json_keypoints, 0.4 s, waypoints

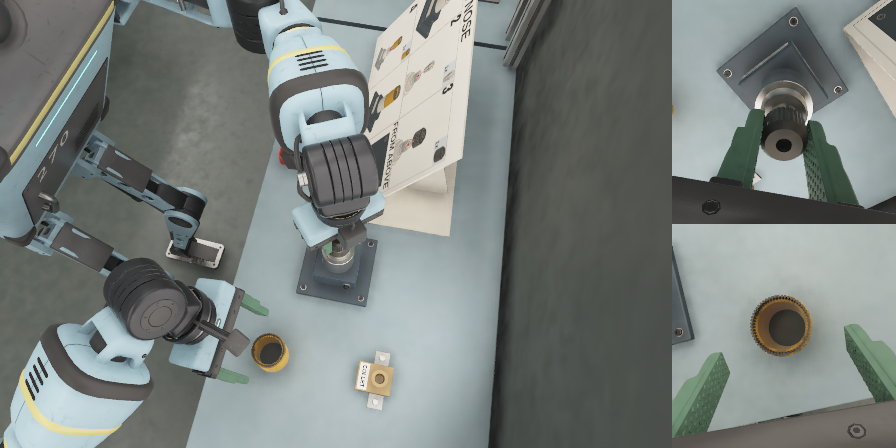R 501 -224 88, 43 3 -90, 7 -100 0, 88. L 581 -49 138, 0 0 -100, 68 73 0, 30. Camera 652 -293 810, -11 37 -92, 95 30 0
{"right": {"points": [449.6, -228.2, 196.8, 497.1, -170.4, 88.5, 504.3, -278.5, 88.1]}, "left": {"points": [580.9, -49.1, 258.2, 597.8, -30.6, 138.2, 563.5, -67.2, 138.2]}}

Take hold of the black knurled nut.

{"right": {"points": [449.4, -227.9, 196.9, 496.9, -170.2, 88.6, 504.2, -278.2, 88.3]}, "left": {"points": [580.6, -47.7, 258.2, 604.4, -22.8, 138.2, 557.4, -73.9, 138.3]}}
